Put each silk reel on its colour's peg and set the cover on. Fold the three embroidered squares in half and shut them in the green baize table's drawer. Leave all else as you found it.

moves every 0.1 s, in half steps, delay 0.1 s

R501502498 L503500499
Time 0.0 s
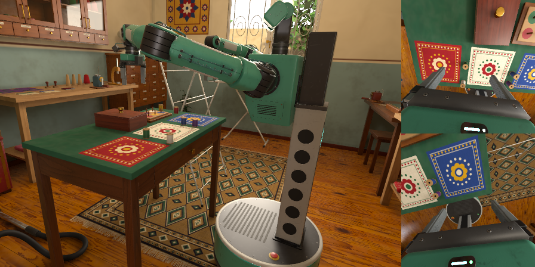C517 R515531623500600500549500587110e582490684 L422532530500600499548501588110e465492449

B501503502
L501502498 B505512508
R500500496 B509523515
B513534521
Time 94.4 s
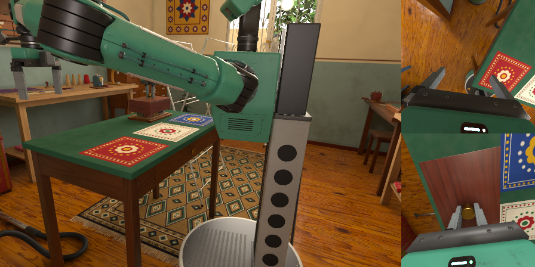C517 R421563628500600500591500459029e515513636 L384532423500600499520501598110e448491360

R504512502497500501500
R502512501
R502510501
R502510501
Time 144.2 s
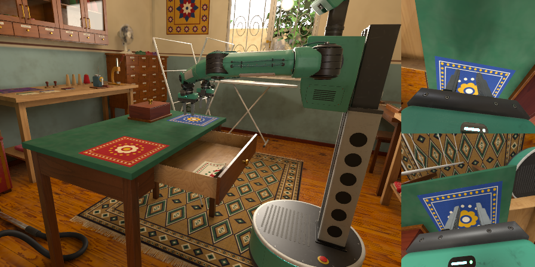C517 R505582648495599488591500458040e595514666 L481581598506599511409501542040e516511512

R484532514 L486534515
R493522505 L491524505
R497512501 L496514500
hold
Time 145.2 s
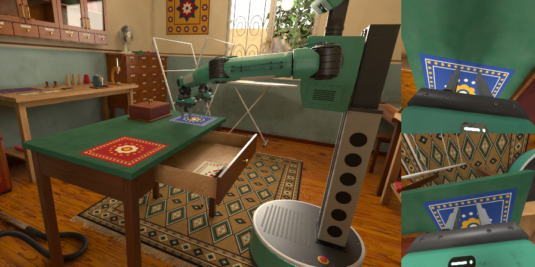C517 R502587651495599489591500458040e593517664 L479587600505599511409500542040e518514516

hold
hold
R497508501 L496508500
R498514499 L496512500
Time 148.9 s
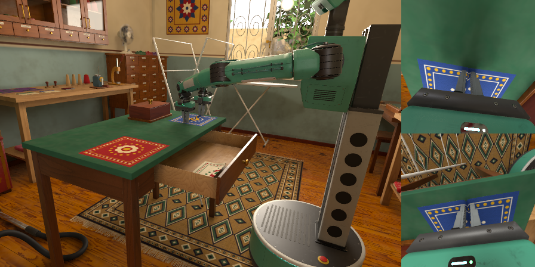C517 R503594650495599489591500458011e593521662 L479593600504599511409499541011e519518517

hold
R495512502500500500495
hold
L495510502
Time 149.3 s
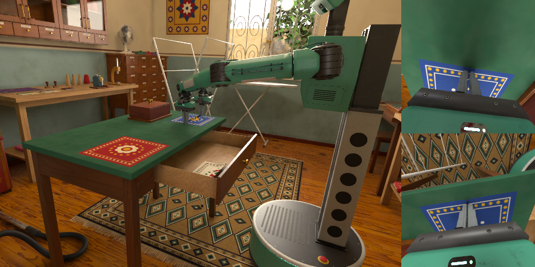C517 R503594650495599489591500459002e593521662 L479593600504599511409499541006e519518517

hold
L495512502501500498495
hold
hold
R496510503
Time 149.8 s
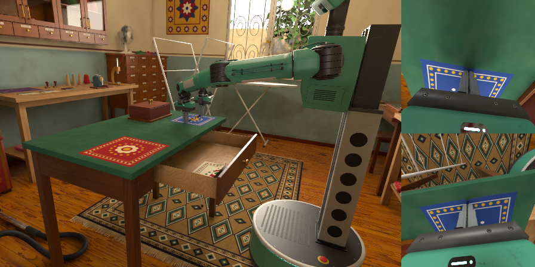C517 R503594650495599489591500458002e593521662 L479593600505599512409500541002e519518517

hold
R495512502
hold
hold
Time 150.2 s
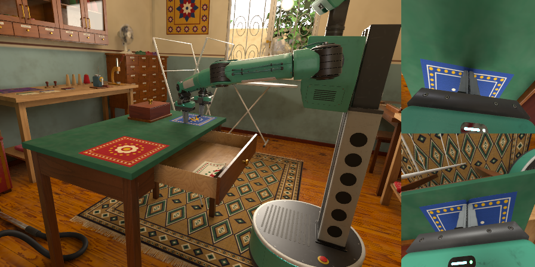C517 R503594650495599489591500458002e593521662 L479593600505599512409500541002e519518517

L495512502498500499500
hold
hold
R497504501 L497506501
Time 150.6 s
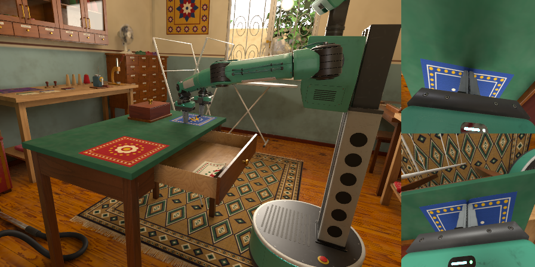C517 R503594650495599489591500458002e593521662 L479593600505599511409500541002e519518517

R497496501 L497498501
R497484501 L497486501
R498472499 L499474502
R499466497 L500468500
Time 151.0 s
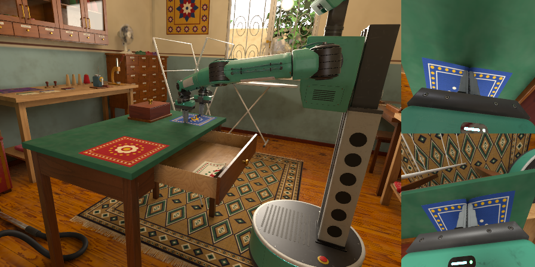C517 R503590650495599490591500458002e594518664 L479590600505599511409500541002e518515516

R500466500 L499466497
R500468500 L498466499
R499466497 L500466500
R502466496 L503466499
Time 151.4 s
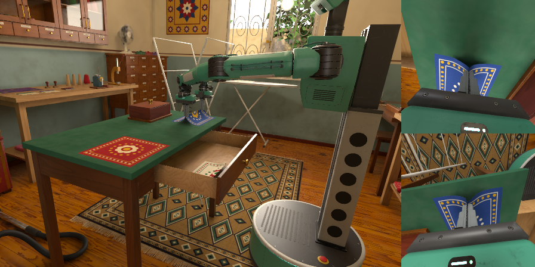C517 R503582649495599489591501458002e595514666 L480581599505599511409500541002e517511513

R504466497 L503466499
R504466497 L504466497
R505466498499500497500 L505466498
R506466496 L506466496
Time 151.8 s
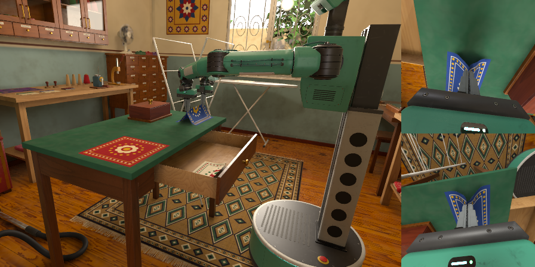C517 R505573649495599489591500458002e596510668 L481573599505599511409500541002e515506510

R506466496 L506468496
R509468495 L506466496
R507468495 L509468495
R506472496 L508472497
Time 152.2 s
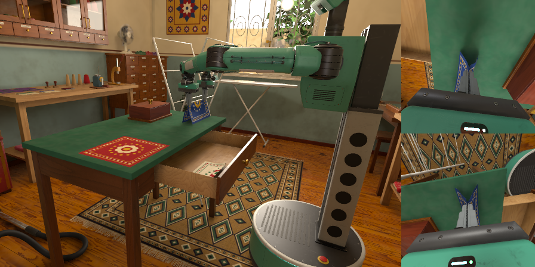C517 R508565648495599489591500459002e598506670 L484564598505599511409500541002e514501507

R506478496 L504478496
R504484497 L502484496
R501488498 L500488500
L499496502
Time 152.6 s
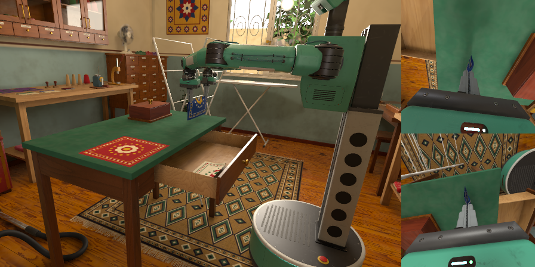C517 R509560647495599489591500458002e600504671 L485560597505599511409500541002e514498506

R497502501 L499502502
hold
hold
hold
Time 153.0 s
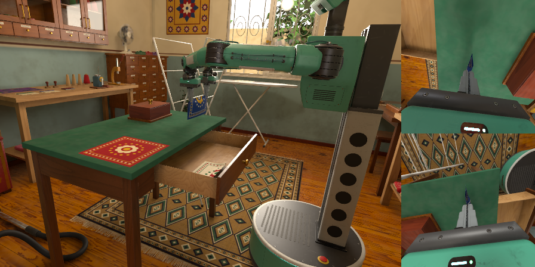C517 R509560647496599489591499459002e600504671 L486560597505599511409500541002e514498506

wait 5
R499502493 L499504493
R502502483 L501502485
R504502473 L504502473
R509504464 L507502463
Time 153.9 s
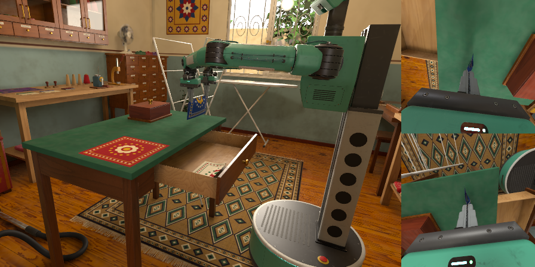C517 R510560644496599489591500459002e600504671 L486559595505599511409500541002e513498501

R511504454 L511504454
R512502448500500500500 L512504448
R514502444 L513502446
R516504445 L513502446
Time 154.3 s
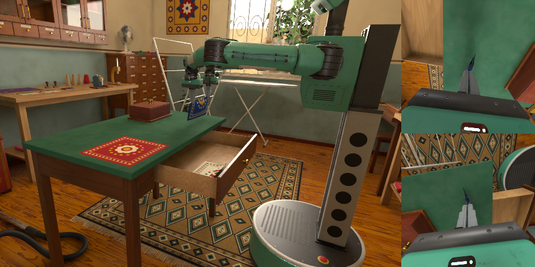C517 R513560634495599490591500458002e600504671 L489559584505599511409500541002e511496489

R515504447 L513502446
R513504446 L513502446e500484433
R513502446 L515504447e502484432
R516502445 L515504447e504486433
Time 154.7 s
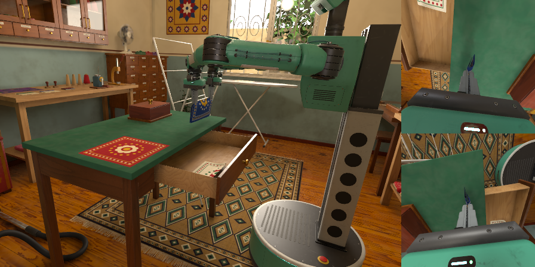C517 R517560622495599489591500458002e599504670 L493559572505599511409500541002e511495476

R515502447 L515502447e506490434
R515504447500500500500 L513502446e509486433
R515504447 L513504446e510488434
R515502447 L512502448
